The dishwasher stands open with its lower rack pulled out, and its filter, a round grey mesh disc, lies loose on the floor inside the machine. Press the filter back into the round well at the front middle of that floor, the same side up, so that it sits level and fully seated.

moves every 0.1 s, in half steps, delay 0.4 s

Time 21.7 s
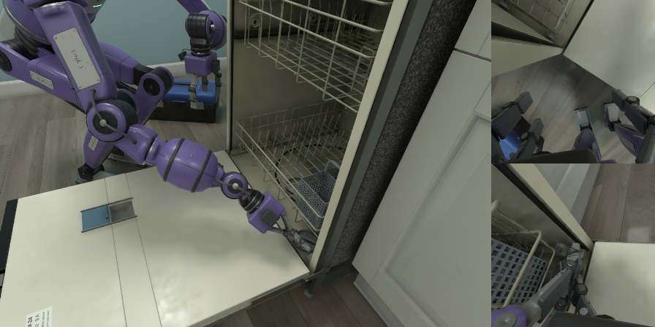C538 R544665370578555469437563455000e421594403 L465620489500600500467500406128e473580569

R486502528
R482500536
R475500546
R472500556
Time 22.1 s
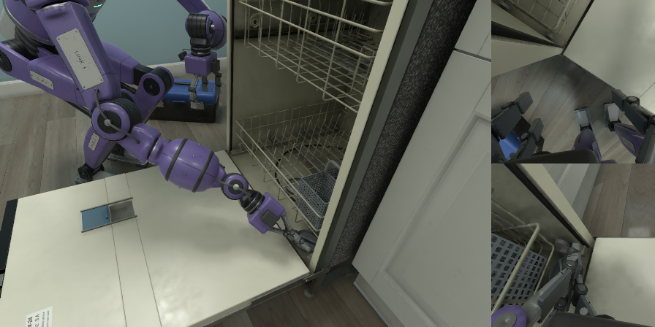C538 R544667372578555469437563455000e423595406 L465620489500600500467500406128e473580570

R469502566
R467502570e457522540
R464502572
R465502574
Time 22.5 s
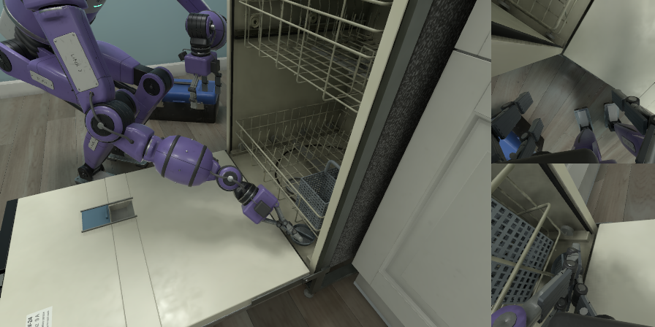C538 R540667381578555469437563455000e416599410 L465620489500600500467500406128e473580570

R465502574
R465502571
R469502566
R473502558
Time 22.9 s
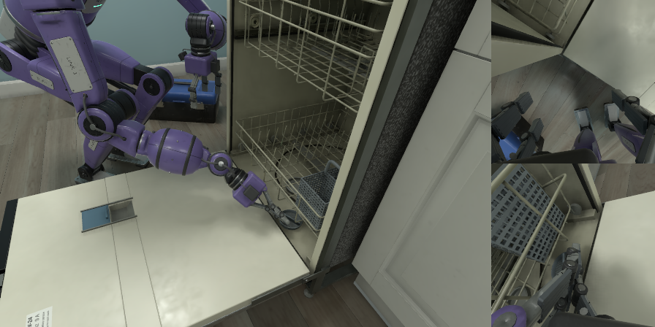C538 R532667396578555469437563455000e406604419 L465620489500600500467500406128e473580570

R478502547e478504531
R482500533
R491494514
R494484499
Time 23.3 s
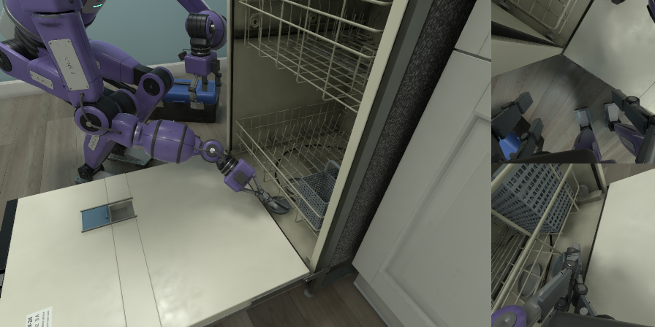C538 R525667411578555469437563455000e398607430 L465620489500600500467500406128e473580570

R487468490
R480466487
R488480491
R499494498
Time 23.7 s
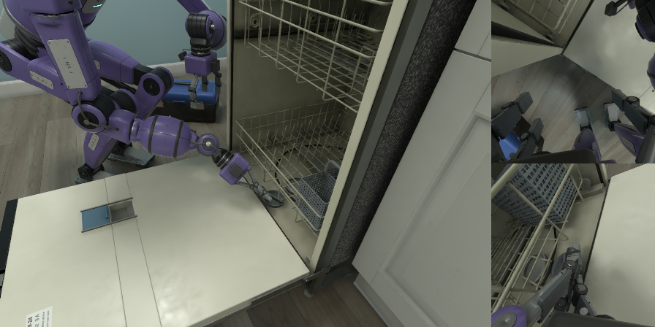C538 R522666416578555468437563455000e394607435 L465620489500600500467500406128e473580570

hold
hold
hold
hold
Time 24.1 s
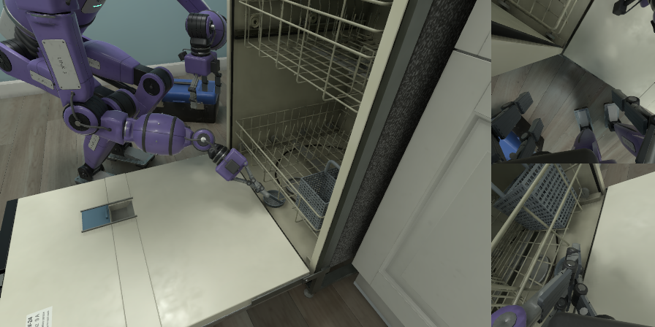C538 R519661414578555469437563455000e389607432 L465620489500600500467500406128e473580570

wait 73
R490486493504498505500
R479468488508496511540
R472450486513492518500
R472438489518490521500e490482403 L500500500
R477428492521488524500e504476402
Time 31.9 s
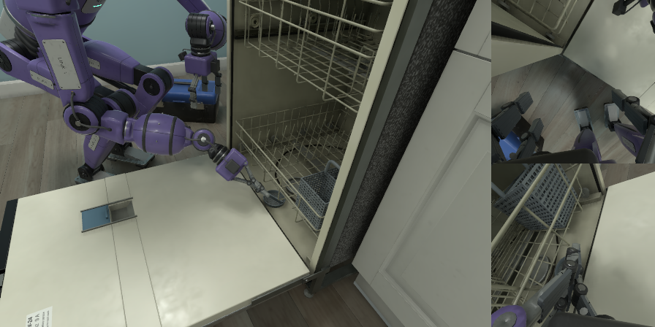C538 R519661415577555469437563455000e389607432 L465620489500600500467500406128e473580570

R482422496522488526500e523474413
R492420499522488526500
R497424502522486526500
R506426505524486525500
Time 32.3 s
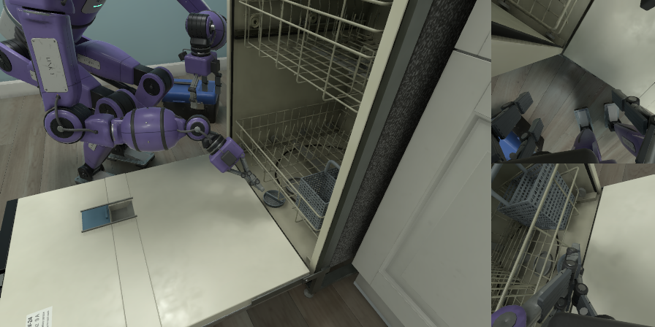C538 R513649412571568480431559458000e385605417 L465620489500600500467500406128e473580570

R514434509524486525500
R526450515522488526500
R537470520520490523500
R541498522515492516500
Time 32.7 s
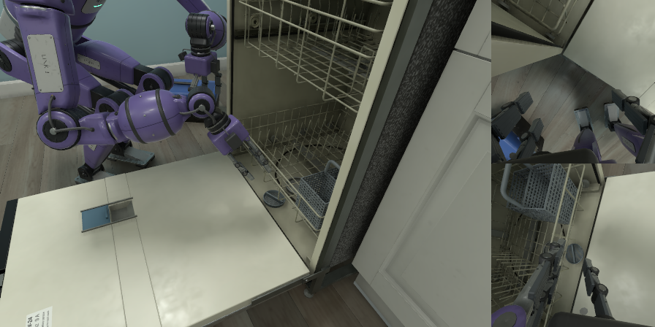C538 R511633412558582498425552460040e392600401 L465620489500600500467500406128e473580570

R537526520510494510500
R532544516
R525548514500500500490
R516540508
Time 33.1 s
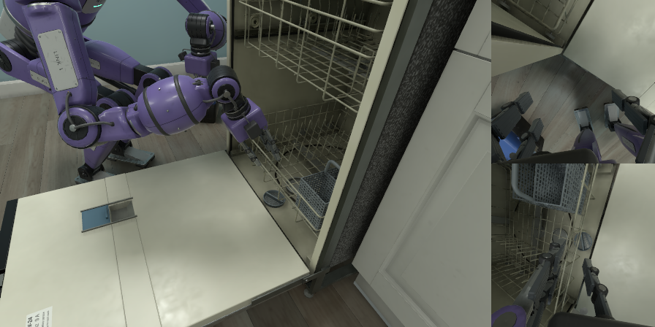C538 R517624415543589515420545461040e409594396 L465620489500600500467500406128e473580569

R507530502
R487516492500500500500
R465508484
R443504470e445502474
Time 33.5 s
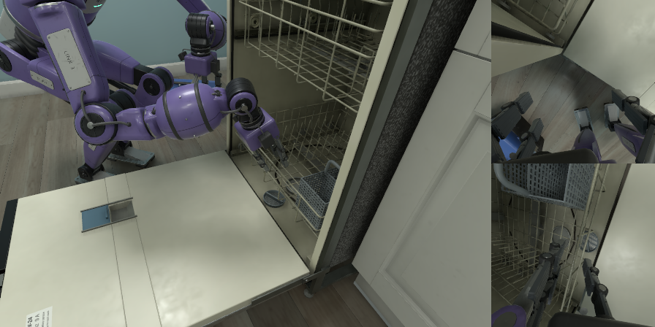C538 R524633419539590519419544461040e417594399 L465620489500600500467500406128e473580569

R424508462500500503500e429500468
R409510455498500504500e418500467
R405508453496500505500
R401508451496500508500
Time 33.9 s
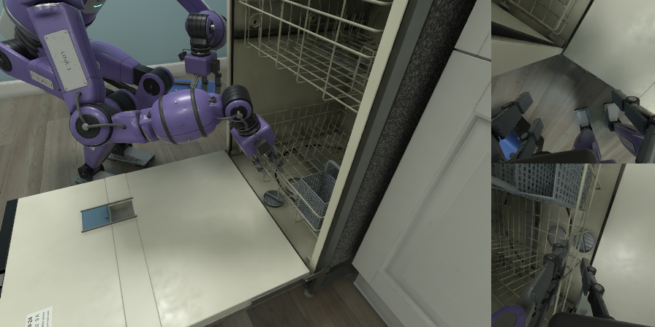C538 R520636417540590519419544461031e414595399 L465620489500600500467500406128e473580570

R401508451
R401508451498500507500
R400508450496500508500
R400508450496500508500
